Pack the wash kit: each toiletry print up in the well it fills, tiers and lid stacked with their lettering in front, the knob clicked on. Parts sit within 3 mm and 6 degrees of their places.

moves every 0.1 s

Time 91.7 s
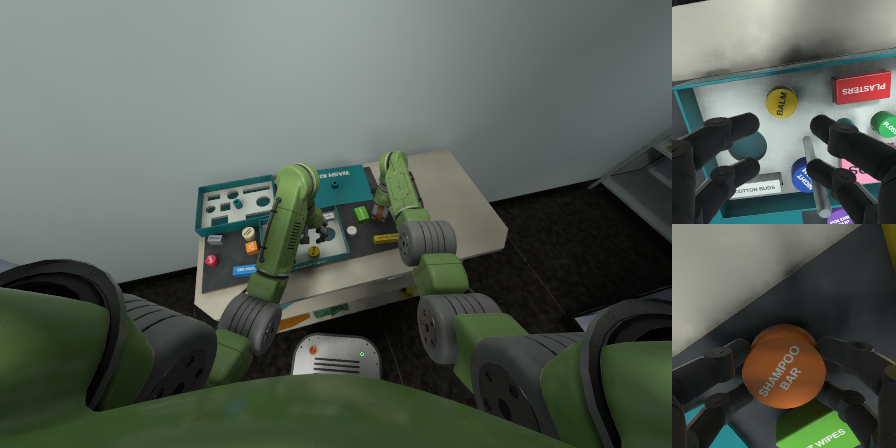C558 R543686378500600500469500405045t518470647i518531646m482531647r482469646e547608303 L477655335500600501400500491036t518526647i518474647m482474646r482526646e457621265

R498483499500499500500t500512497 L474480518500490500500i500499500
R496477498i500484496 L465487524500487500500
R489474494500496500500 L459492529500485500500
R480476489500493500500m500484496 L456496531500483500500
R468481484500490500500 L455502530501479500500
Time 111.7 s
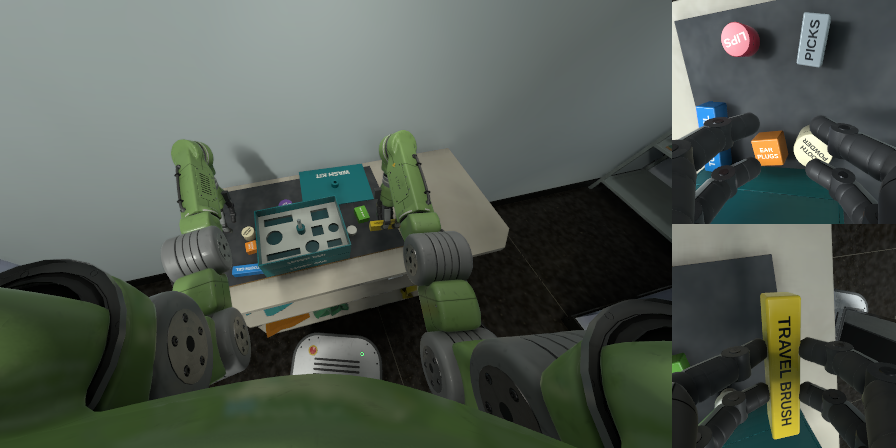C558 R539658348505595470513470406019t518482646i518518646m482517646r482482646e545598290 L402665348501596474490526596035t518525646i518475646m482475646r482525646e433601292

R448485487498498500500 L452524498496506499500
R445486486498498500500 L460521499497506499500
R446488485499498500500 L470518499498505499500
R445489485499498501500 L482512500499503500500
R445490485499498501500 L492507499
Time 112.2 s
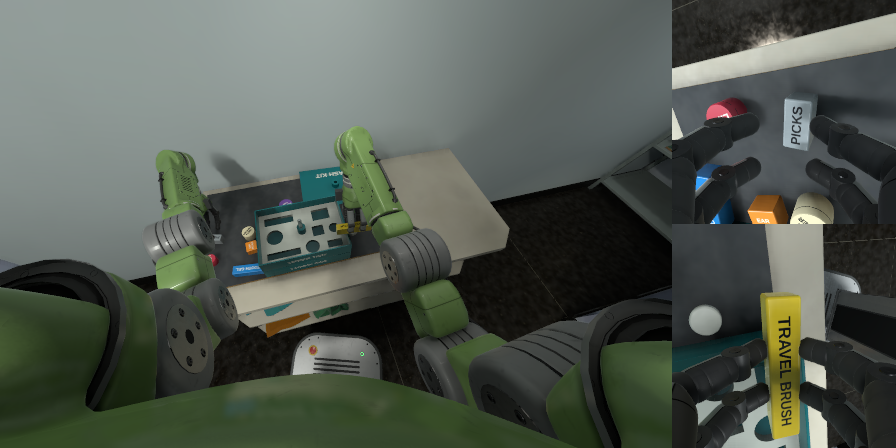C558 R511651341506595469517468407019t518482646i518517646m482517646r482482646e535594287 L386675348502595468498532595035t518525646i518475646m482475646r482525646e422601301

R446494485499498501500 L499503499
R447498485499498500500 L501500499
R445503486499498500500
R444506486499498501500
R443508485500498501500
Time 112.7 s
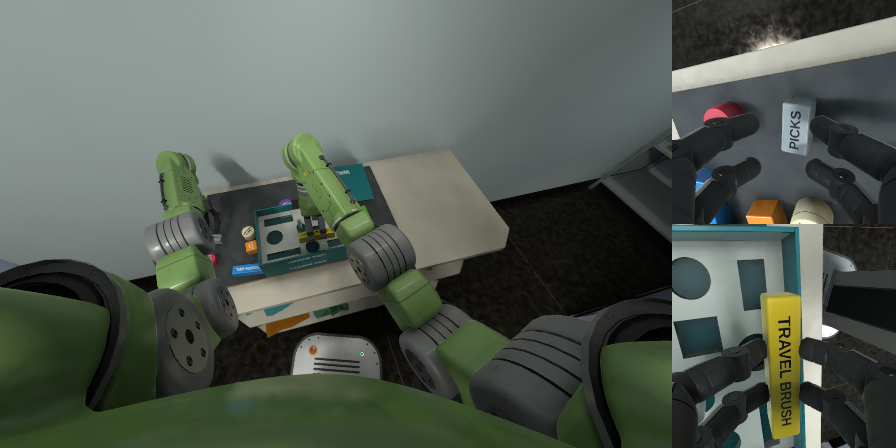C558 R481652334509594467520466408019t518482646i518517646m482517646r482482646e520595289 L385676348501595468498532595035t518525646i518475646m482475646r482525646e422602301

R444508485500498501500
R448508486500498501500e469499505
R455509488500498501500
R465512491
R477515493
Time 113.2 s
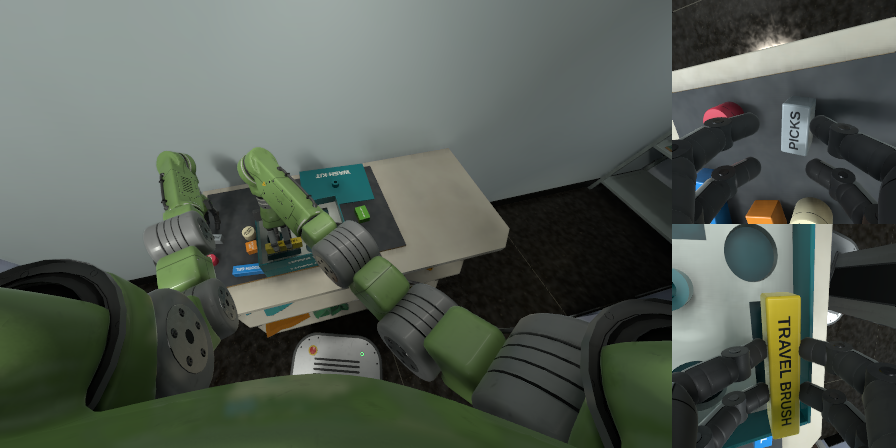C558 R457658328510594466523465409019t518482646i518517646m482517646r482482646e505596291 L386676348501595468498532595035t518525646i518475646m482475646r482525646e422602301

R489516496
R497515498
R501511499500500501500
R502506499
R502502500
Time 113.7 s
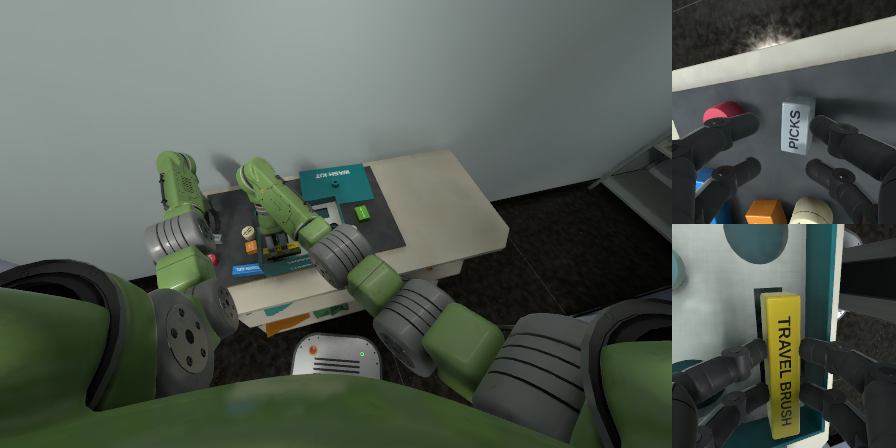C558 R455664327509594466523465409019t518482646i518517646m482517646r482482646e502600292 L385676348501595468498532595035t518525646i518475646m482475646r482525646e422602301

R501500499m500487496
hold
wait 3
R502499498
R503499498e499498501 L502498499e500505501
hold
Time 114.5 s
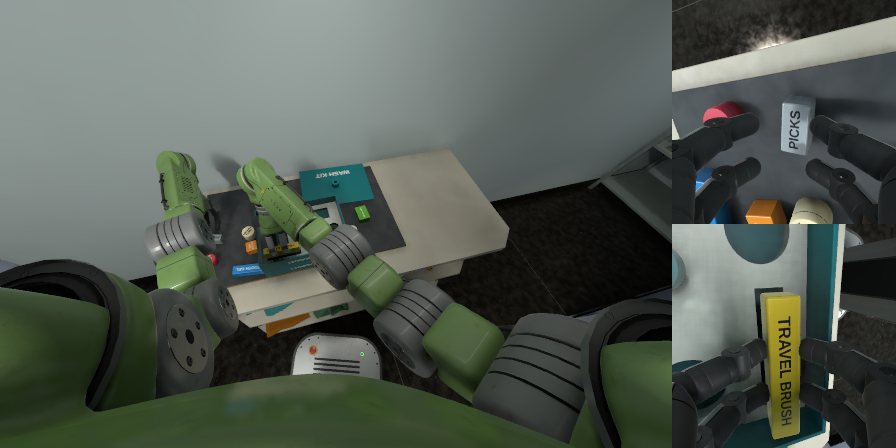C558 R455664327509594466523465409019t518482646i518517646m482517646r482482646e503600291 L386675348501595468498532595035t518525646i518475646m482475646r482525646e422602301

hold
hold
R502501499501500501500
R502503499
R502505498
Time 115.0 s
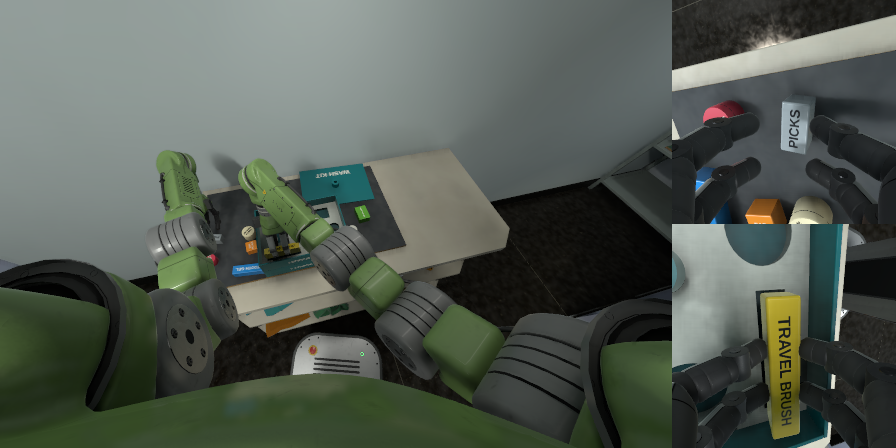C558 R456665327508594467524466409019t518482646i518517646m482517646r482482646e503601291 L386675348501595468498532595035t518525646i518475646m482475646r482525646e422603301

R502506499501500501500
R502508499
R502507499
R501505499
R502503499
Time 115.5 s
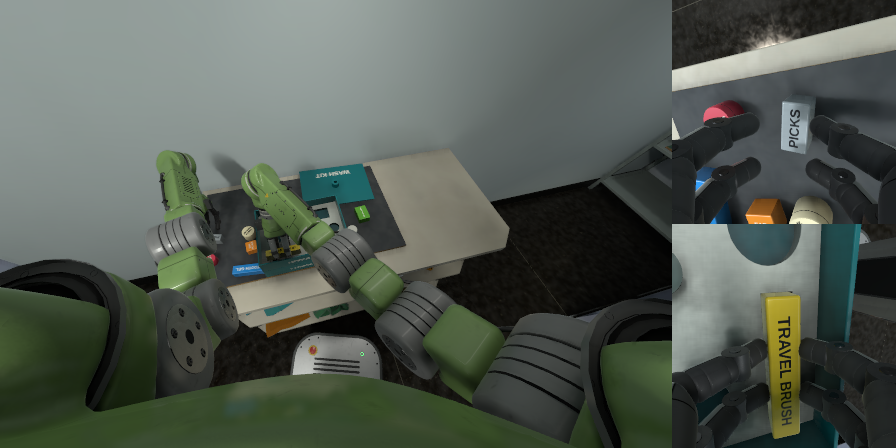C558 R456669327508594467524467409019t518482646i518517646m482517646r482482646e503603291 L386675348501595468498532595035t518525646i518475646m482475646r482525646e422603301

hold
hold
R501499500t500507497i500491497m500490497r500511496 L501502498
Rt500502499i500497499m500497499r500504499 L501506498
R501498500t500499500i500501500m500501500r500499500 L501512498500501501500
Rt500498500i500501500m500501500r500498500 L501516499
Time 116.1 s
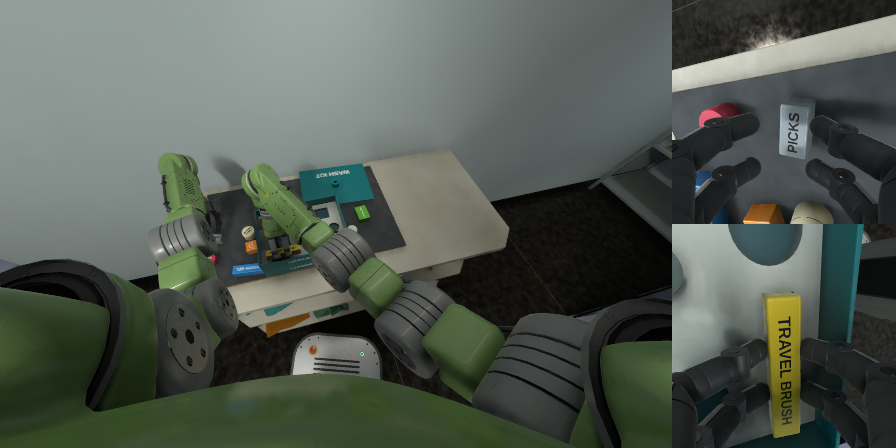C558 R456669328508594468524467409021t518482646i518519646m482518646r482482646e503603291 L386678348501595468499532595035t518525646i518475646m482475646r482525646e422604301

R501497500t500498500i500502500m500501500r500498500 L502517499
R501494500i500501500 L501514499t500498500i500503500m500503500r500498500
R501487500 L501510498t500496500i500505500m500505500r500496500
R501480500m500502500r500499500 L501505498
R501473500t500499500i500501500 Lt500496500i500505500m500505500r500496500
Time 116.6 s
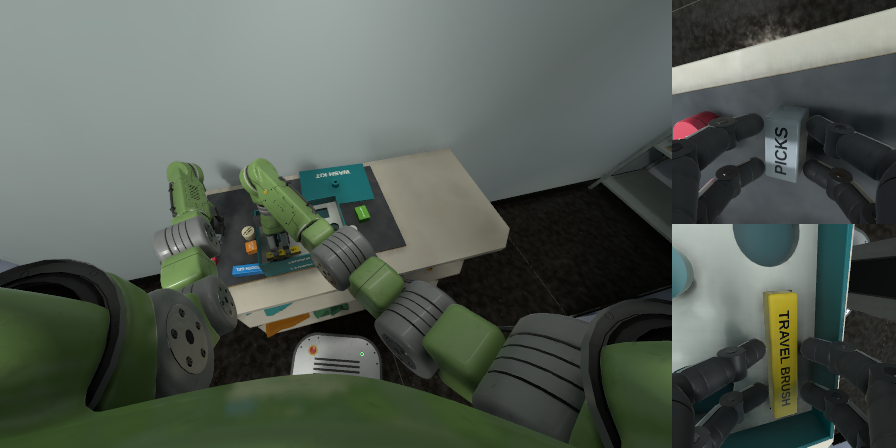C558 R456665328508594468524467409024t518480646i518520646m482520646r482480646e503601291 L386685348500595468499532595028t518522646i518478646m482479647r482522646e422607301

R502467499r500499500 L501499499t500496500i500505500m500505500r500496500
R505465500500501499500m500501500r500499500 Lt500499500i500501500m500501500r500501500
R509467502501503498500t500496500i500504500m500504500r500496500 Lt500498499i500505498m500505498r500495498
R517473507503507496500t500491501i500509501m500509500r500491500 Lt500494498i500511496m500511496r500489496
R527481512504512495500t500487501i500513501m500513500r500487500 Lt500490496i500515494m500515494r500484494
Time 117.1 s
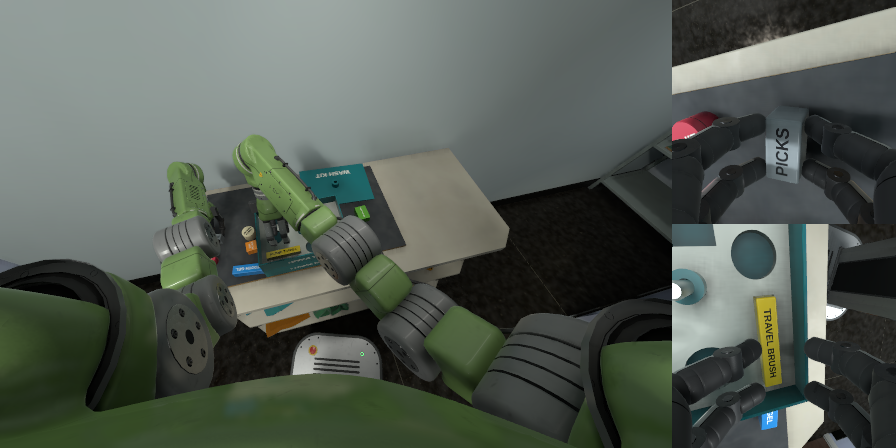C558 R459648331508595470518469407032t518476646i518524646m482524647r482476646e505592291 L386685348500595468499532595024t518521646i518481646m482481646r482521646e422607302

R540491518506518493500 Lm500514495r500485495
R549497523508522492500i500507500 L501498498i500512496
R552500525509524492500e524504502 L501495498
R552501525509524492500 L501490498
R551502524509524492500 L502482499
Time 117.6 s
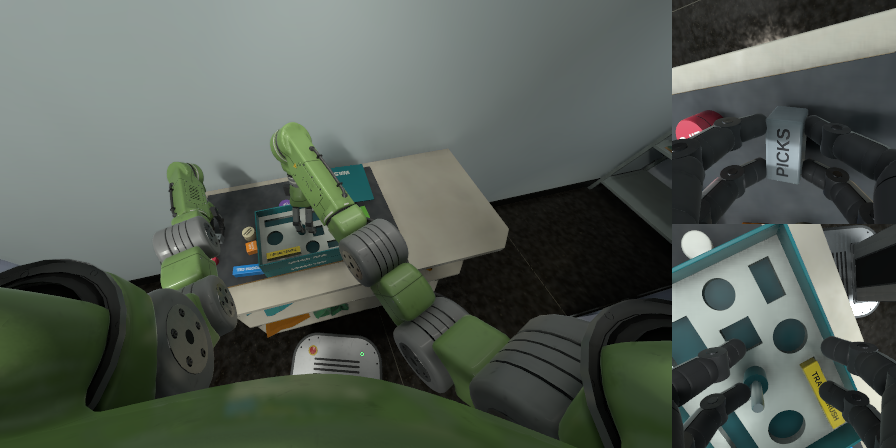C558 R482648343510597480478482404053t518466647i518534647m482534647r482466646e518594291 L385685348500595468499532595022t518520646i518482646m482482646r482520646e422607301

R551504524509524493500e521507503 L503476498e501497500
R551506525510524494500 L508468499
R551511525510524494500e521510503 L516466499e504496498
R550515524510524495500 L526464500499499499500
R549517524510523496500 L536465500499498499500
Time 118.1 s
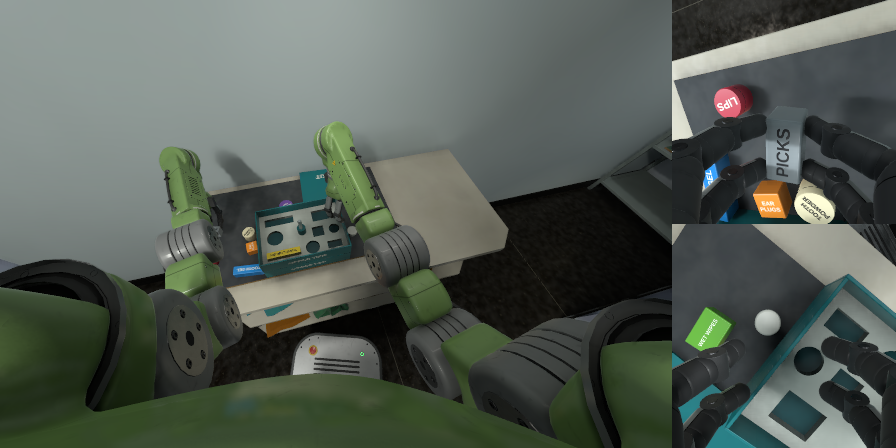C558 R509653357514599491437502422053t518466647i518535647m482535647r482466646e529600292 L391670348500595469498531595022t518520646i518482646m482482646r482520646e426605298

R549520524510523497500 L544466500499498499500
R549520524511523497500 L549468501499498499500
R547520523511523497500 L551473503499497499500
R545520522510521498500 L552479505499497499500
R538518519509518499500 L554488508499497499500
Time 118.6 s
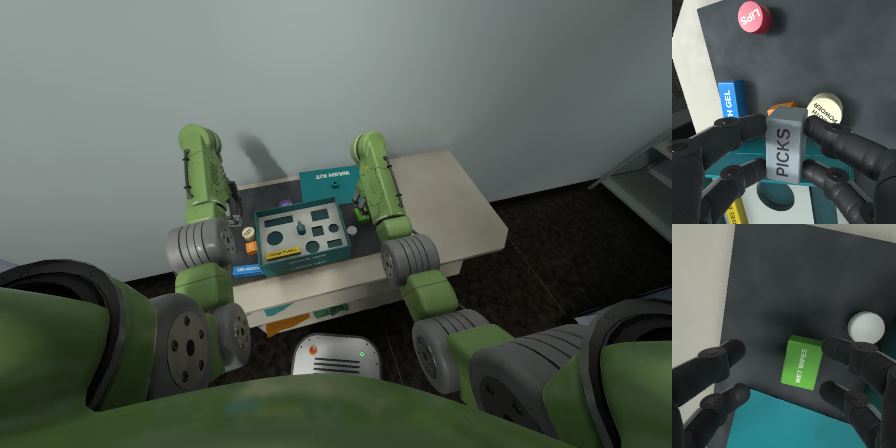C558 R533664371517598501412516456053t518466647i518535647m482535647r482466646e538611295 L416655350502595469495531595022t518520646i518482646m482482646r482520646e436598296

R530516515507514499500 L555495511499497500500
R518511509505509500500 L556499513499497500500
R509507504503504500500 L556500514499497499500e520499513
R503502500 L556501513500497499500e521499514
L555501513500496500500
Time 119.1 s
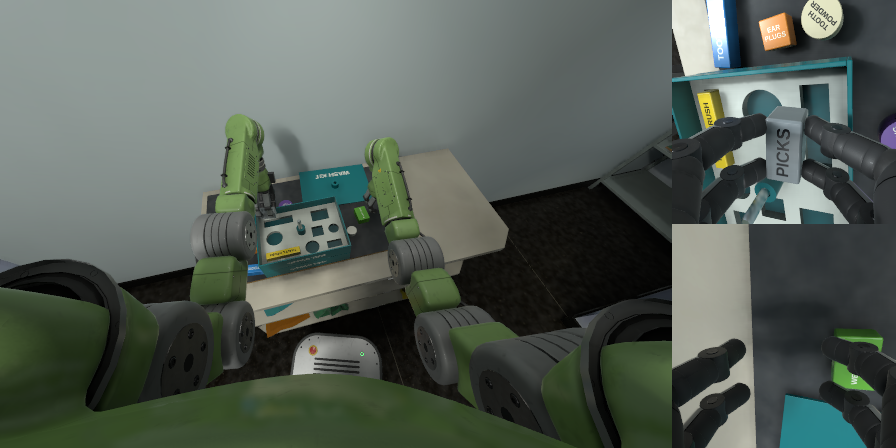C558 R542669375518598506406519471053t518466647i518535647m482535647r482466646e542614295 L444654357504594467490533594022t518520646i518482646m482482646r482520646e447596300

L555501512500496500500
L555501511500497500500e522501515
Re500496502 L553502505500497500500e522502509
L550502496501497499500e520504501
L546504481501496499500e517508487
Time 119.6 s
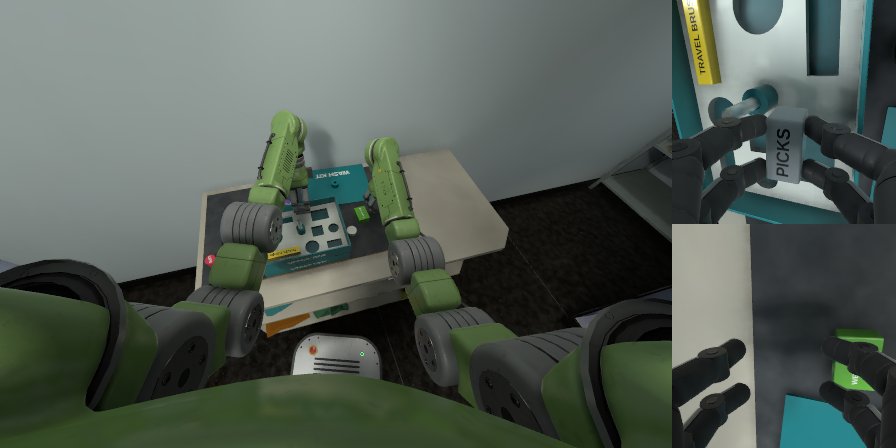C558 R542669375518598506406519470053t518466647i518535647m482535647r482466646e541614295 L472655361505594467484533593022t518520646i518482646m482482646r482520646e459597305

L543506468500496499500
L539506461500496500500
L536507459500497500500
L531508463499497499500
L525511470499497499500
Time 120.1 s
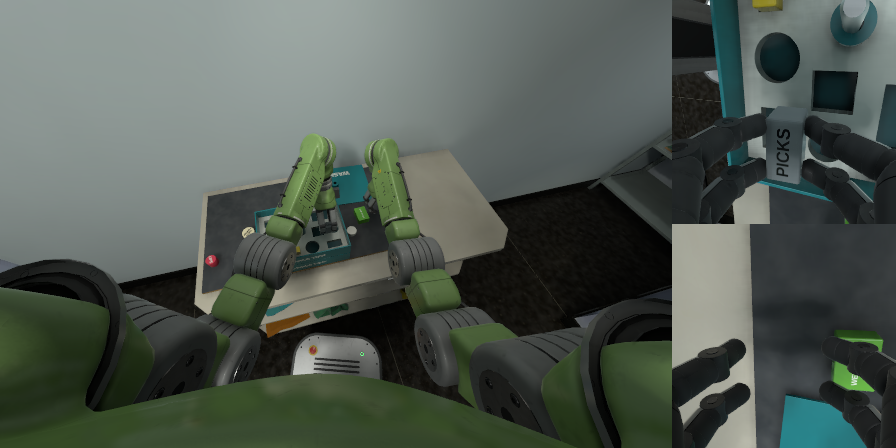C558 R542669376518598506406519470053t518466647i518535647m482535647r482466646e541614296 L493660344507594468478533592022t518520646i518482646m482482646r482520646e465606290

L517512481
L509512489499499500500
L504509494
L501506497
hold
